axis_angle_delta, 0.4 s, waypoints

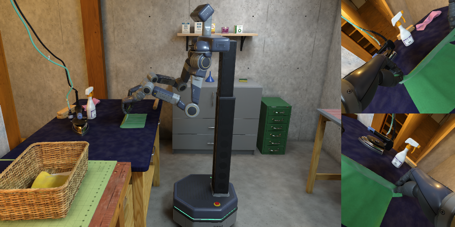R 560 -54 965, 22 13 -97, 96 17 24, 0, tips 15 44 125, 22 54 127, 4 51 127, -12 47 122, -28 49 109. L 553 185 967, 22 -13 -97, -96 18 -24, 0, tips 16 -40 125, 22 -51 126, 5 -48 126, -12 -47 122, -27 -49 110. Base. Camera 218 1842 1511, 3 -95 -32, -100 -3 0

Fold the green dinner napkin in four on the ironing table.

right position: -4.1 -0.2 -3.0; rotation: -0.15 -0.99 -0.08 7.1; gripper: 0.0; thumb: 0.2 1.9 -0.6; index: -0.1 -1.2 -0.4; middle: 0.0 -0.6 -0.3; ring: 0.0 0.1 0.0
left position: -3.9 -0.1 -2.9; rotation: 0.10 -0.99 0.04 7.4; thumb: 0.0 -1.6 -0.6; index: -0.2 1.0 -0.4; middle: 0.0 0.6 -0.3; ring: 0.0 0.0 0.0; little: 0.0 -0.1 0.0
base: 0.0 0.0 0.0
